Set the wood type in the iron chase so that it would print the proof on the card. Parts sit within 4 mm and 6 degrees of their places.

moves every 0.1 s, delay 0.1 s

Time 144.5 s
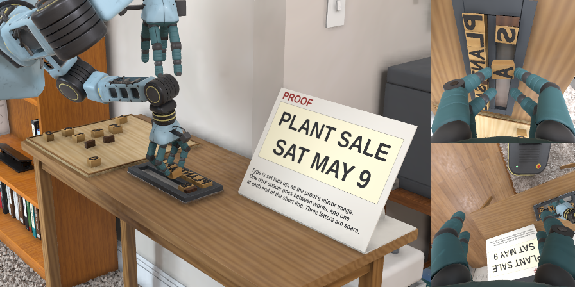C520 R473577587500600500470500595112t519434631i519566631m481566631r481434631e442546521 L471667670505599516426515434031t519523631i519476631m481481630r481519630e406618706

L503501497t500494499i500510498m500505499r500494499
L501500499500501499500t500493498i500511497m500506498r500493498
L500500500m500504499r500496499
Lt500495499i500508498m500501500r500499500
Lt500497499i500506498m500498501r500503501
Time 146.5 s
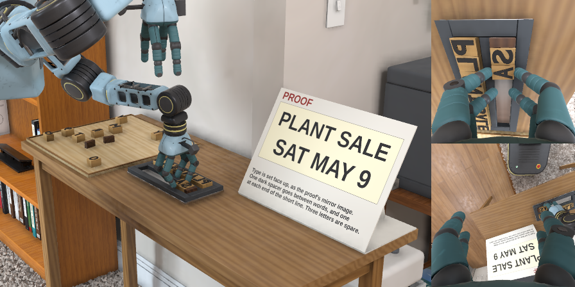C520 R473577587500600500470500595112t519434631i519566631m481566631r481434631e442546521 L474674667500600509422505438030t519523631i519476631m481482630r481518630e410616702

hold
L499500500499500499500t500499500i500502500r500500499
L499500500498500498500t500500499i500500501m500501500r500499500
L499500501t500502500i500498500m500499500r500501500
L499500501498500498500t500504500i500496500m500496500r500504500
L499499501498500498500t500505500i500496499m500495500r500505500
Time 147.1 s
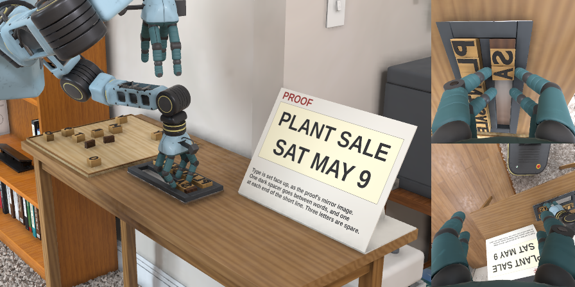C520 R473577587500600500470500595112t519434631i519566631m481566631r481434631e442546521 L475674666501600507422506438033t519525631i519475632m481482630r481519630e409617703

L498496501i500498500
L498489502t500501500
L496483504m500497500r500503500
L489478512m500496500r500503500
L480477522500499501500r500503501
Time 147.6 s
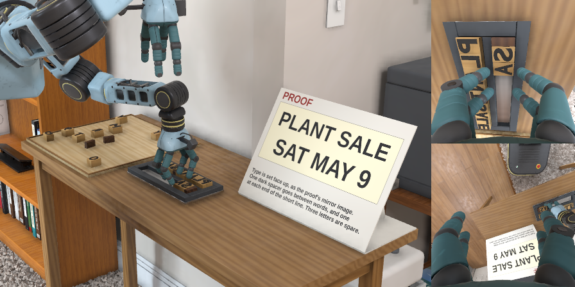C520 R473577587500600500470500595112t519434631i519566631m481566631r481434631e442546521 L474671667503600506422506438040t519528631i519472632m481476630r481524630e408617704

L466482538500498501500r500503501
L455490551500496502500m500498501
L446496561500496502500e449501552
L442499566500496502500
L440500568501496502500
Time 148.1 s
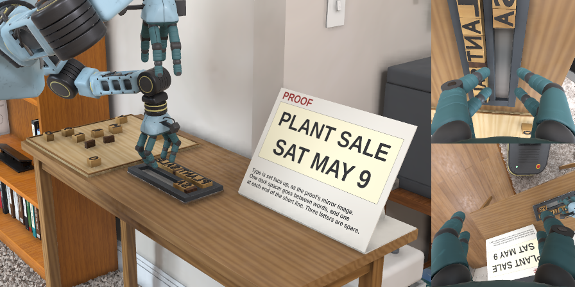C520 R473577587500600500470500595112t519434631i519566631m481566631r481434631e442546521 L460666683502600505424505435039t519528631i519472632m481472631r481527631e396619718

L439500569501496503500
L439500569501496503500
L439499569500496503500
L439499569500496502500
L439499569500496502500e442433545
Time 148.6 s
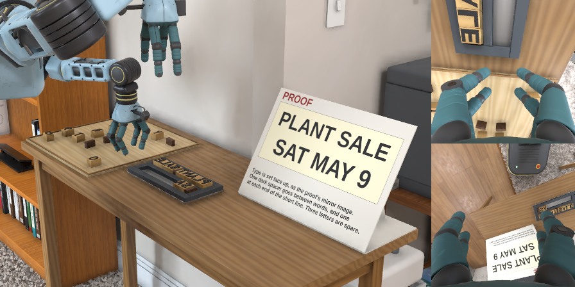C520 R473577587500600500470500595112t519434631i519566631m481566631r481434631e442546521 L437666709500600505428503431039t519528631i519472632m481472631r481527631e370611738

L439499568501496502500
L439499568501496502500
L440499566500496502500
L442499565500497502500e520367523
L443499565499497502500
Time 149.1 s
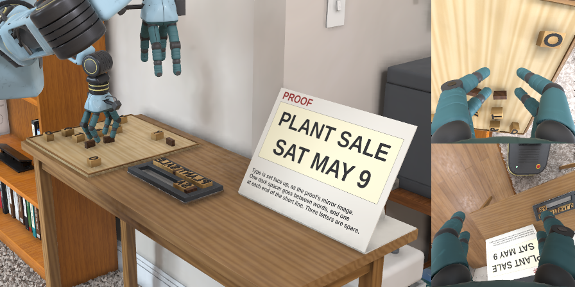C520 R473577587500600500470500595112t519434631i519566631m481566631r481434631e442546521 L412666735498600505432502426039t519528631i519472632m481472631r481527631e352577754

L444500566500496502500
L446503564500495502500
L451507558501496501500
L463508543501497501500
L475508528
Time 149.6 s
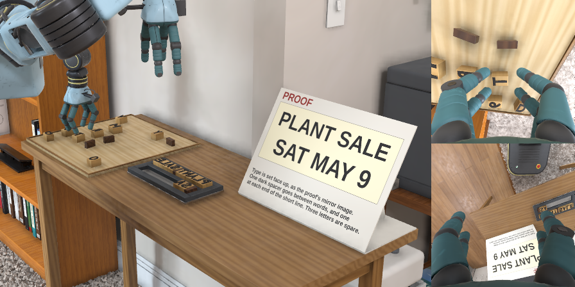C520 R473577587500600500470500595112t519434631i519566631m481566631r481434631e442546521 L392668759495600504436500423039t519528631i519472632m481472631r481527631e361545756

L487505514
L494502506
hold
hold
hold
hold
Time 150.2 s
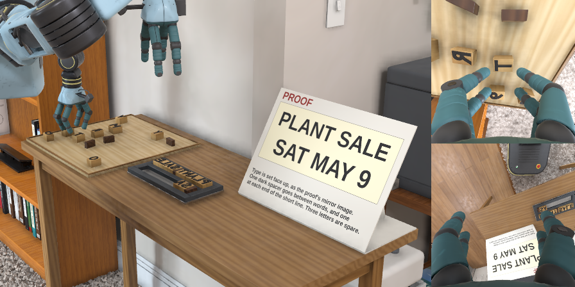C520 R473577587500600500470500595112t519434631i519566631m481566631r481434631e442546521 L387670764495600504437500423039t519528631i519472632m481472631r481527631e361545756

hold
L500500498
hold
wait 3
L500505499t500502500i500498500m500498500r500502500
L501511498500499500500
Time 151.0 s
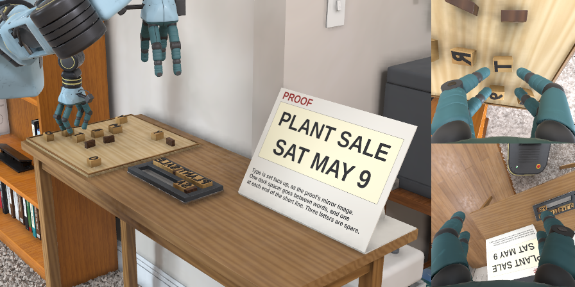C520 R473577587500600500470500595112t519434631i519566631m481566631r481434631e442546521 L388670764495600504437500423039t519528631i519472632m481472631r481527631e361545756

L501514498
L501512498
L500507499
hold
L499501499
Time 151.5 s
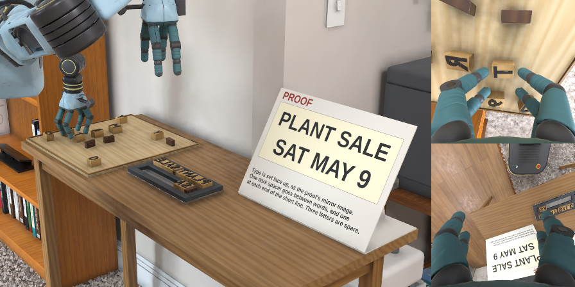C520 R473577587500600500470500595112t519434631i519566631m481566631r481434631e442546521 L388674763494600504437500422043t519530631i519471632m481471631r481529631e359550756

hold
hold
Lt500495500i500506500m500506500r500495500
hold
Lt500495500i500506500m500506500r500495500
Lt500499499i500503499m500502499r500498499
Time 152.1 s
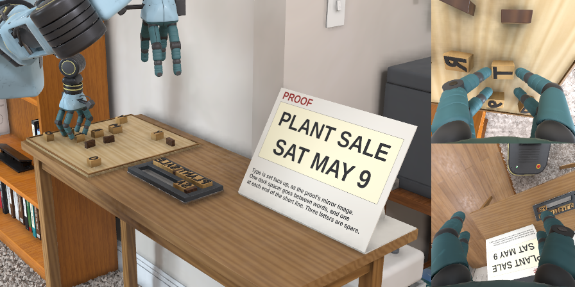C520 R473577587500600500470500595112t519434631i519566631m481566631r481434631e442546521 L388674763494600504437500422033t519525631i519476632m481476631r481525631e359550757

Lt500495499i500508498m500507498r500493498
Lt500492498i500512496m500512496r500488497
Lt500490498i500514496m500513496r500487497
hold
Lm500505499
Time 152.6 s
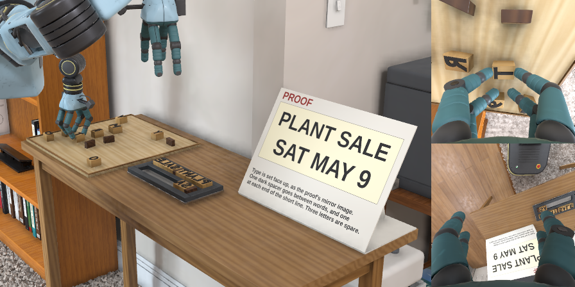C520 R473577587500600500470500595112t519434631i519566631m481566631r481434631e442546521 L388674763494600504437500422029t519523631i519478631m481487628r481513628e359550757

L500493499t500493499i500511497m500500501r500500501
L500486498t500495499i500509498m500496502r500504501
L505475493t500496499i500507499m500494502r500506502
L512468486500501499500t500497499i500505499m500494502r500506501
L525472470501502499500t500498499i500504499m500495501r500506501
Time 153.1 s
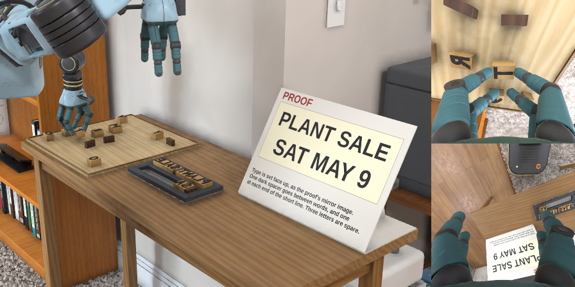C520 R473577587500600500470500595112t519434631i519566631m481566631r481434631e442546521 L389670762495600505437500422030t519523631i519477631m481486629r481515629e360547756

L538482454501503499500t500498500m500496501e503503501
L551492439502504498500t500497500i500506499m500498501r500501501
L558497432502505498500t500494498i500509497m500503499r500496499
L557498435503504497500t500493498i500510497m500505499r500495499e464610499
L554497441503503497500t500494499i500509498m500504499r500497499e465633483
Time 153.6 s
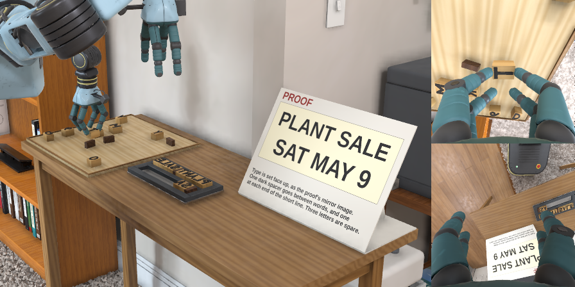C520 R473577587500600500470500595112t519434631i519566631m481566631r481434631e442546521 L406665742496600506433502426029t519523631i519477631m481483630r481517630e360550757

L553497443503502496500t500496499i500508498m500501500e486633468
L557498436503503497500i500507498m500498500r500502500e517623458
L562499428503505497500t500497499i500505499m500497501r500503501
L566499423503506497500m500496501r500504501
L567498422503506497500m500498501r500502501
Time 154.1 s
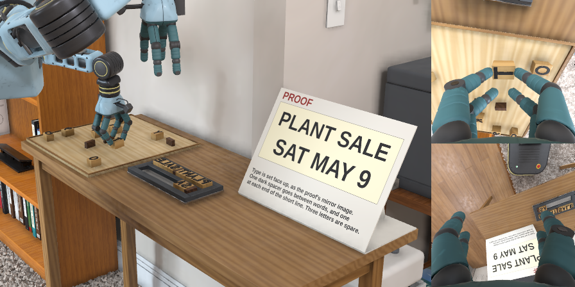C520 R473577587500600500470500595112t519434631i519566631m481566631r481434631e442546522 L428664719499600510430507428030t519524631i519477631m481484630r481517629e356598747

L566497422503506496500t500496499i500507498m500501500r500499500
L565498423503506496500t500495499i500508498m500502499
L564499423502506496500
L561502427502506496500
L556506433502505496500t500496499i500507498
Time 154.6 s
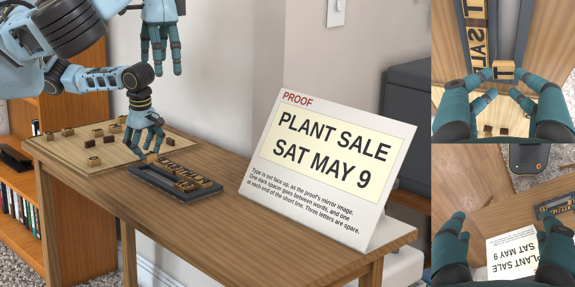C520 R473577587500600500470500595112t519434631i519566631m481566631r481434631e442546521 L454664690504599514426512434030t519523631i519477631m481484629r481517630e385619725

L546508445501505497500
L532508461m500499500r500501500
L518505477500502498500
hold
L502502496
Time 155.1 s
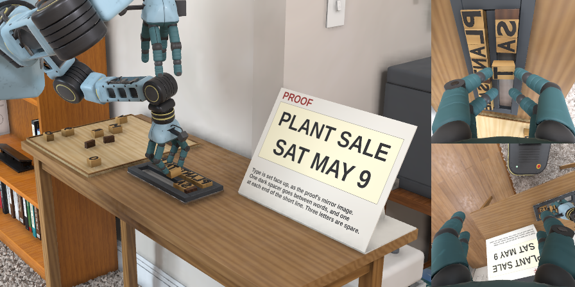C520 R473577587500600500470500595112t519434631i519566631m481566631r481434631e442546521 L470667672507599516423515438030t519523631i519477631m481484629r481518630e403619707

Lr500499500
Li500508498m500501500
L499500501
hold
hold
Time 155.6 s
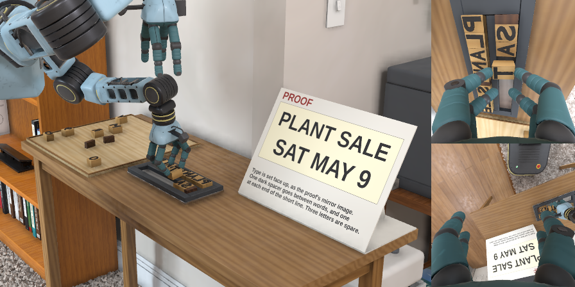C520 R473577587500600500470500595112t519434631i519566631m481566631r481434631e442546521 L470667672507599515423515438030t519523631i519477631m481484629r481517630e403619707

hold
L498500502
Li500507498m500499500r500501500
hold
Li500506498
hold
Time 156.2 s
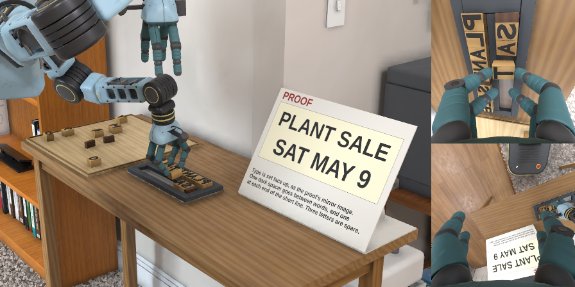C520 R473577587500600500470500595112t519434631i519566631m481566631r481434631e442546521 L470667672507599515423515438030t519523631i519477631m481484629r481517630e403619707

Li500507498
Li500508498m500501500r500498499
L499500501t500495499i500509498m500502500
L500505500
L500510499500500499500
L500513498i500508498
L500512498e501500499
L498509498t500496499i500507498m500499500r500501500
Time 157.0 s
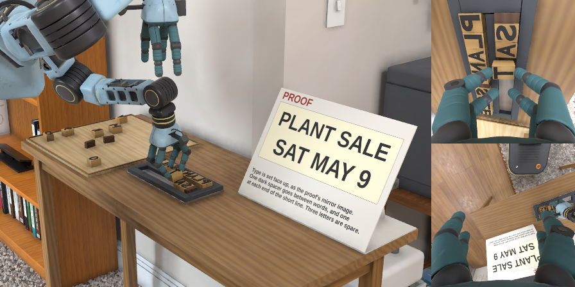C520 R473577587500600500470500595112t519434631i519566631m481566631r481434631e442546521 L470670672508599515423516438030t519523631i519477631m481485629r481516629e403619707

L496506497m500498501r500501501
L497505499497500504500i500506499
L500506501493500508500
L502505502493500508500m500499500r500501500
L503504500495500506500t500497500m500499500
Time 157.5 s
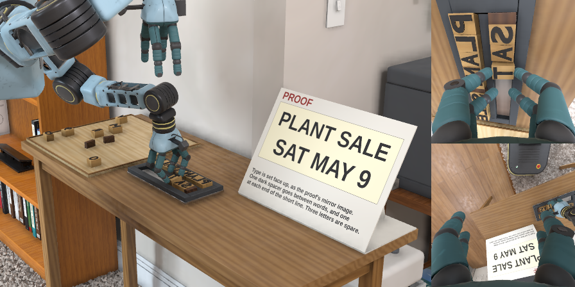C520 R473577587500600500470500595112t519434631i519566631m481566631r481434631e442546521 L470673671503599512423510437030t519523631i519476631m481484630r481517630e404619706

Lt500498500i500506498r500501500
L501500499m500499500r500501500
Lm500498500r500502500
Li500505499
Lr500501500
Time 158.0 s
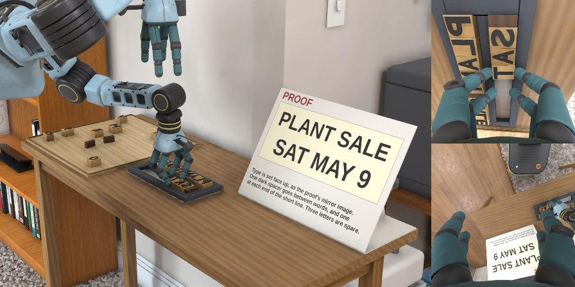C520 R473577587500600500470500595112t519434631i519566631m481566631r481434631e442546521 L471674671500600509423505437030t519524631i519477631m481482630r481519630e405619705

Lt500496499i500507499m500502500r500498500
hold
L499500501499500499500t500499500i500502500m500501500r500499500
L499500501498500498500t500501500i500499500m500498500r500502500
Lt500503500i500497500m500495500r500505500
L499500501497500498500t500504500i500496499m500494500r500506500
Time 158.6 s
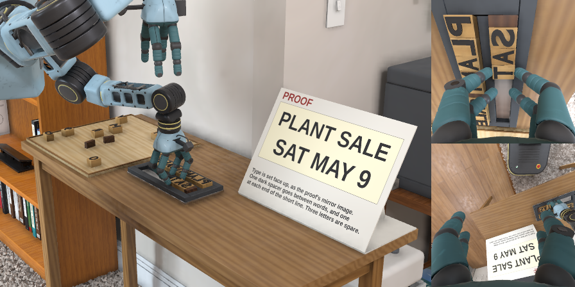C520 R473577587500600500470500595112t519434631i519566631m481566631r481434631e442546521 L471674671500600508423505437031t519524631i519476632m481483630r481518630e404619706

L499498501498500498500
L499496501m500495501r500504501
L498490501i500499500m500496501r500504501
L497484503m500496501
L491479513500501500500
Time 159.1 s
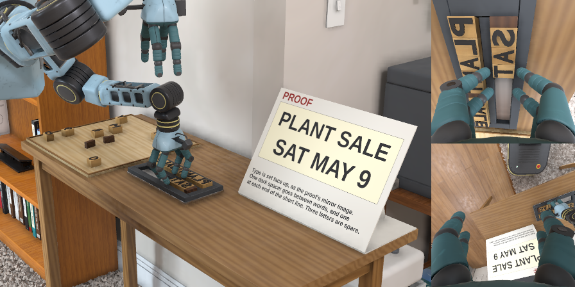C520 R473577587500600500470500595112t519434631i519566631m481566631r481434631e442546521 L471673671503600506423506437039t519528631i519473631m481476631r481525630e403619707

L484477525m500498500r500502500
L473482543500502501500
L463489559500503502500
L456495571500504502500e453492555
L452499578500505503500
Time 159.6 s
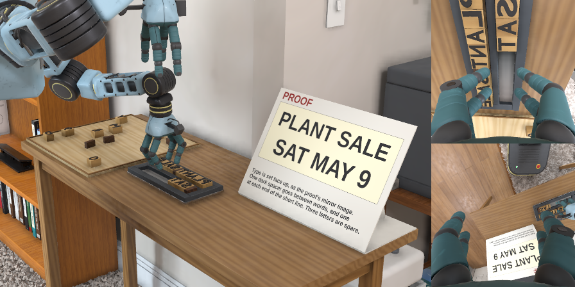C520 R473577587500600500470500595112t519434631i519566631m481566631r481434631e442546521 L464666682503600506422506438039t519528631i519472631m481473631r481527631e396619716

L450499580500505503500
L449499581500505503500
L449499581501504502500
L449499581501504502500
L449499581501504502500
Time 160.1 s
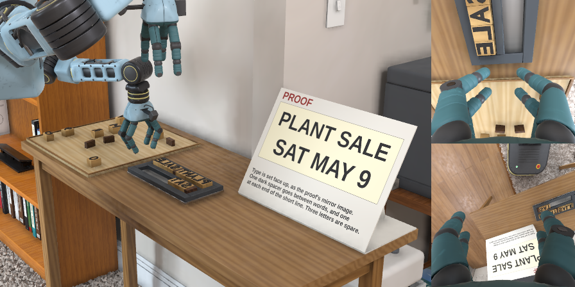C520 R473577587500600500470500595112t519434631i519566631m481566631r481434631e442546521 L443666715500600505418503443039t519528631i519472631m481473631r481528631e369608741

L450499580501505503500
L450500580501505503500
L451502579501505503500
L454505573501504502500
L460509565501504501500
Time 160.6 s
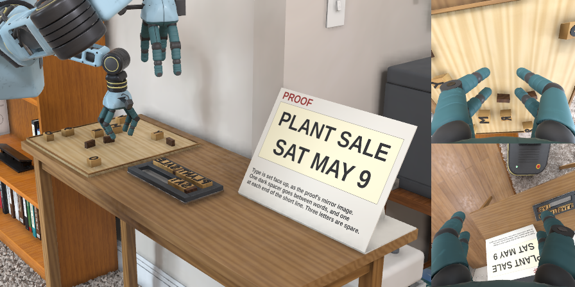C520 R473577587500600500470500595112t519434631i519566631m481566631r481434631e442546521 L425666743498600505415501448039t519528631i519472631m481473631r481528631e354589751

L470509549
L480507533500502501500
L489503518
hold
L497500502
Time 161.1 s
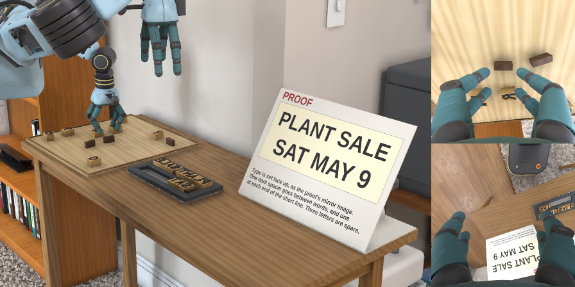C520 R473577587500600500470500595112t519434631i519566631m481566631r481434631e442546521 L414670761497600505413500451039t519528631i519472631m481473631r481528631e353571756

hold
hold
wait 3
L499499498
hold
hold
